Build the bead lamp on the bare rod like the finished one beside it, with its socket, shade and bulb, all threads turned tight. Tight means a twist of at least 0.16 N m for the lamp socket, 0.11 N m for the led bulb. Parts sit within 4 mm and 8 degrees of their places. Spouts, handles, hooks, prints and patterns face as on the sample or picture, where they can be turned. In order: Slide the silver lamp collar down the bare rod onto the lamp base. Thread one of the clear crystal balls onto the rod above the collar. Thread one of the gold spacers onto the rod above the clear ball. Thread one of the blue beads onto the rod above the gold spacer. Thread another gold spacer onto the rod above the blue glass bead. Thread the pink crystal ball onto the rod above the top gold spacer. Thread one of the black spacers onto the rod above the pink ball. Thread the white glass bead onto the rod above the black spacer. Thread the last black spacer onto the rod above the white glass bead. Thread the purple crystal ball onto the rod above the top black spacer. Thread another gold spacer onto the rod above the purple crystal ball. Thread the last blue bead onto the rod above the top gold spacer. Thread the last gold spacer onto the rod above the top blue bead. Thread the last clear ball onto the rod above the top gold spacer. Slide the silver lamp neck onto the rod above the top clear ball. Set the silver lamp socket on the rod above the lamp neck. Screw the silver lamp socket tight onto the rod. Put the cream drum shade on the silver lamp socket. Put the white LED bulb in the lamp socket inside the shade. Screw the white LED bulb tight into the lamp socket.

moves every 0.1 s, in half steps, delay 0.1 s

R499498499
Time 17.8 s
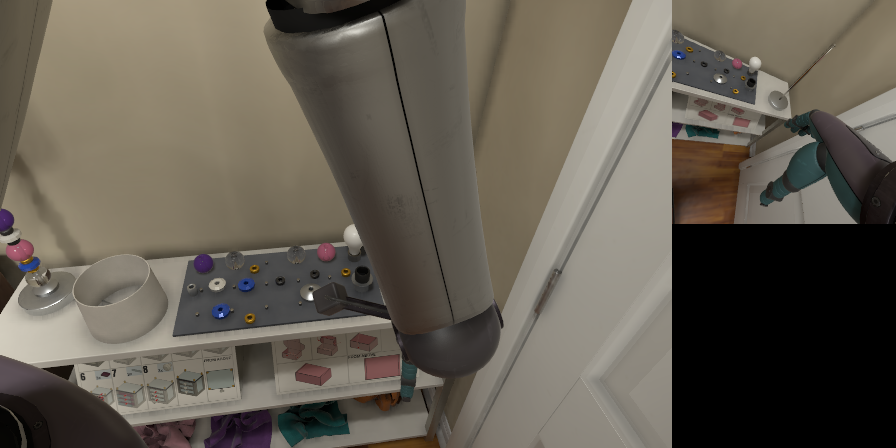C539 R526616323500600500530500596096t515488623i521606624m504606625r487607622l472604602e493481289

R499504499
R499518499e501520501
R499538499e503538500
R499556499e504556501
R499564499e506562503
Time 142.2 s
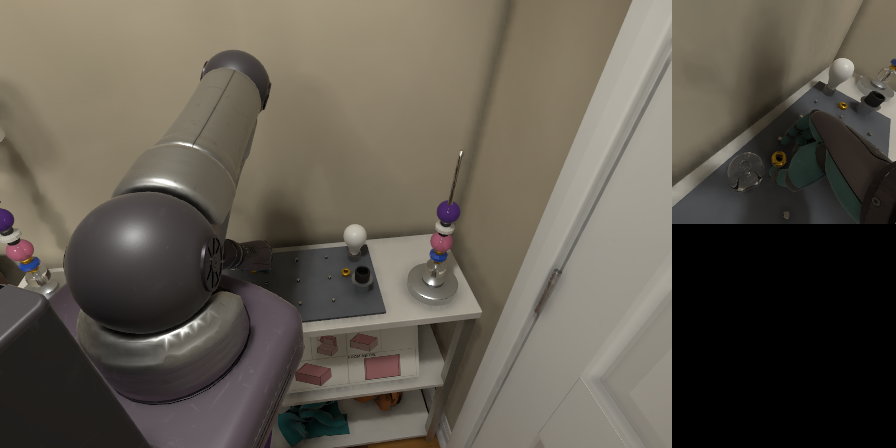C539 R447684430481591537588500547024t515519625i515573625m506544574r490540566l478539560e463556395

R503514497t500505499i500496499m499500500r500501500l500500499
R501510499t500499500i500502500m500500501r500500501l500500501
R501508499t500499500l500500501
R500506497l501500500
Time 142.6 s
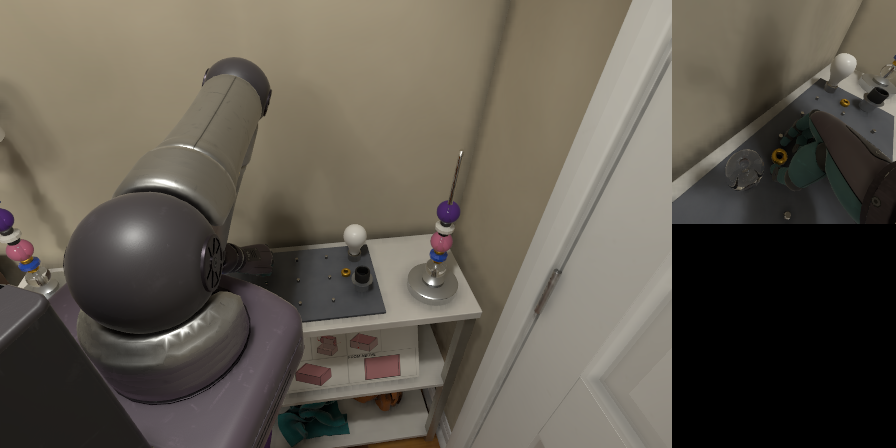C539 R448687430480591538588500547019t515523624i515570624m506543574r490540566l479539559e463559395

Ri499500501l500500499
hold
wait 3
R500502497500498500500t500504501i500494500
hold
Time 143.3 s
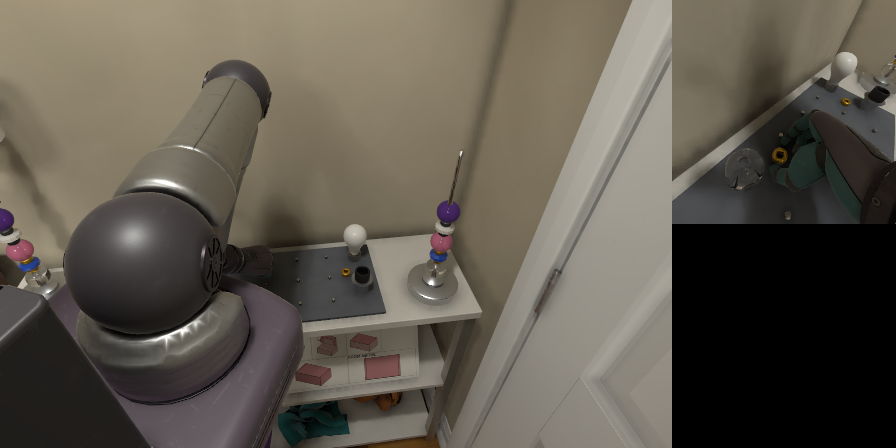C539 R448687430480591538588500547021t515522624i515572626m506543575r490540566l479539559e463559395

Rt500505500i500493500
Rt500506500i501493500
Rt500507500i501493500
Ri501493499
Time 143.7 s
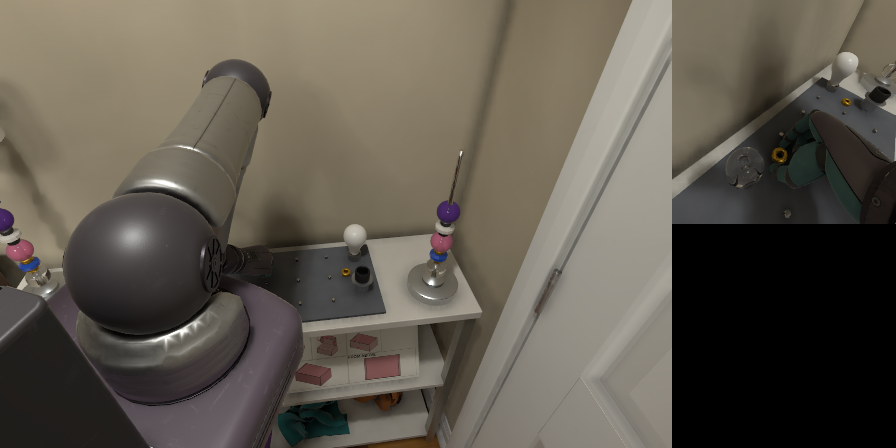C539 R447687430480591537588500548015t516524625i515564626m506543575r490540566l479539559e463559395

Rt499504499i500497499
R503500500t500509497i501492497m500500499r500500499
R504478499t500515496i502487496m500500497r500500497l501500497
R506452497t500518495i502485495
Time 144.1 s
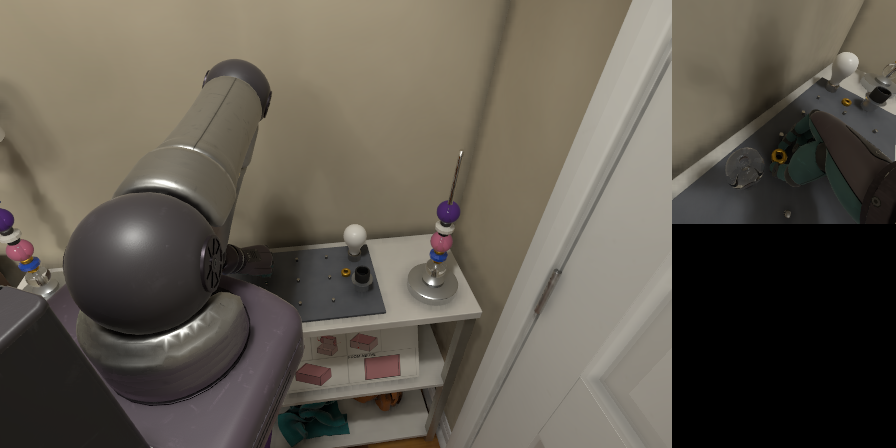C539 R447687430480591537588500548011t516526625i516561625m507544574r490540566l479539559e464559395

R517414494500504500500t501514496i502487496m500500497r500500497
R534388491500508500500t501509498i501491498m500500497r500500497l501500497
R561380487500514500500t501507499i501493498m500500497r500500497
R582384479500518500500t501508498i501491497m500500497r500500497
